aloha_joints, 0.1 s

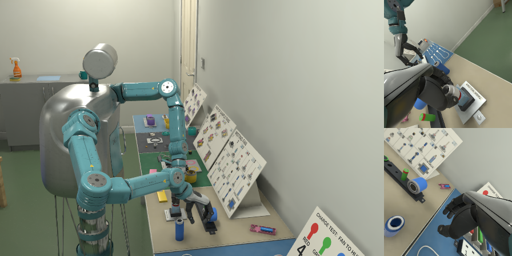R joints 47 66 -58 112 49 -52 34, 482 -301 133, 0 0 -100, 97 26 0, 28, tips 16 25 124, 24 68 125, 6 68 125. L joints 107 -5 -144 93 68 3 36, 389 -70 85, 1 -1 -100, -7 100 -1, 25, tips 17 -26 124, 24 -66 125, 6 -67 125. Torso joints 362. Base. Camera 440 -1494 920, 1 94 -34, 100 0 2
[1.866, -0.079, -2.522, 1.626, 1.190, 0.047, 0.620, 0.26, 0.017, -0.026, 0.124, 0.024, -0.066, 0.125, 0.006, -0.067, 0.125, 0.828, 1.147, -1.019, 1.947, 0.851, -0.916, 0.592, 0.29, 0.016, 0.025, 0.124, 0.024, 0.068, 0.125, 0.006, 0.068, 0.125, 0.362, 0.000, 0.000, 0.000]

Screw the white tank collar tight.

[1.877, -0.100, -2.549, 1.595, 0.775, 0.118, 1.000, 0.11, 0.018, -0.055, 0.113, 0.022, -0.053, 0.121, 0.006, -0.053, 0.119, 0.828, 1.148, -1.020, 1.946, 0.853, -0.915, 0.591, 0.30, 0.016, 0.025, 0.124, 0.024, 0.069, 0.125, 0.006, 0.068, 0.125, 0.362, 0.000, 0.000, 0.000]
